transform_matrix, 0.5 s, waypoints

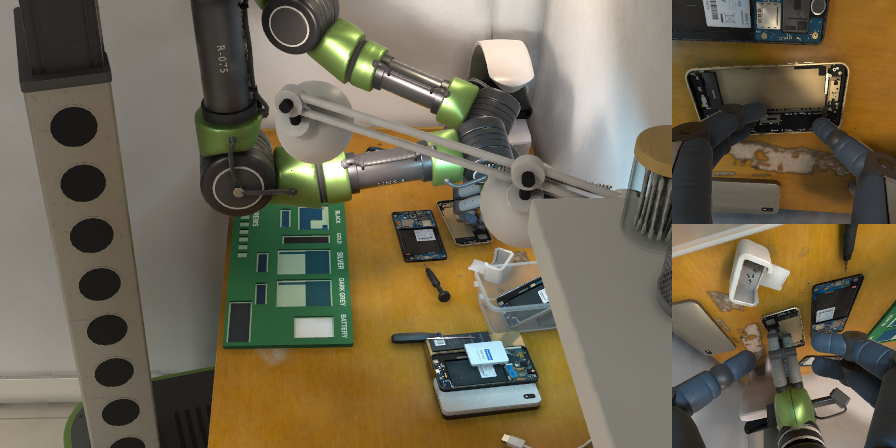R 497 -174 101, 1 54 -84, -97 22 13, 44, tips 0 -31 129, 12 29 131, -12 30 131. L 529 -41 21, 0 0 -100, 22 98 0, 49, tips 0 35 145, 12 -24 145, -12 -38 146. Base. Camera -116 -1398 1054, 23 78 -58, 96 -28 0
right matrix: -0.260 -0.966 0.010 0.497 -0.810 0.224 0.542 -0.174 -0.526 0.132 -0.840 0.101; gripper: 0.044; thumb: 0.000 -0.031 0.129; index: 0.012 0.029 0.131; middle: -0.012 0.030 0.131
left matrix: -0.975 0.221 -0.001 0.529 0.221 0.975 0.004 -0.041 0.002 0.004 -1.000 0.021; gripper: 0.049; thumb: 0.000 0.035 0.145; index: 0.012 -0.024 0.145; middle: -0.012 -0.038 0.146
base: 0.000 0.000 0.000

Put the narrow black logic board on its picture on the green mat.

right matrix: -0.260 -0.966 0.010 0.497 -0.810 0.224 0.542 -0.174 -0.526 0.133 -0.840 0.101; index: 0.012 0.030 0.130; middle: -0.012 0.030 0.130
left matrix: -0.975 0.222 -0.003 0.528 0.222 0.975 0.010 -0.042 0.005 0.009 -1.000 0.044; gripper: 0.033; thumb: 0.000 0.025 0.144; index: 0.012 -0.024 0.146; middle: -0.012 -0.028 0.145
